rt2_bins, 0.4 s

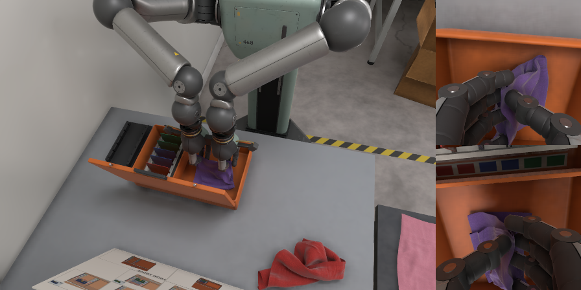R 521 -124 85, 0 1 -100, -100 0 0, 0, tips 0 -6 142, 23 5 144, 0 12 147, -23 5 145. L 519 -32 85, -1 0 -100, 100 0 -1, 0, tips 0 5 142, 23 -3 144, 0 -12 147, -23 -5 145. Base. Camera 959 146 896, -51 -23 -83, -29 95 -9

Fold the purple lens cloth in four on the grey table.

0 137 128 141 128 128 128 255 128 128 128 128 128 128 128 128 128 128 128 128 138 128 140 128 128 128 255 128 128 128 128 128 128 128 128 128 128 128 128 128 128 128
